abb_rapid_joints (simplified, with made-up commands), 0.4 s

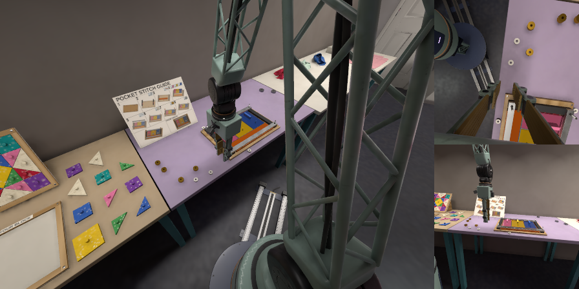R joints -7 24 138 -4 18 -104, 520 54 110, 1 -2 -100, 91 42 0, 38. Torso joints 37. Base. Head -13 48. Camera 57 192 705, 66 -15 -74, -23 -97 0
MoveAbsJ [-7.1,23.7,138.2,-4.0,17.7,-103.8], v10, fine, tool0;
g_MoveTo 37.5;
Set_torso [36.8];
Set_base [0.0,0.0,0.0];
Set_head [-13.2,47.7];

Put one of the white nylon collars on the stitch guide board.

MoveAbsJ [-14.3,26.3,140.3,0.8,13.3,-101.2], v200, fine, tool0;
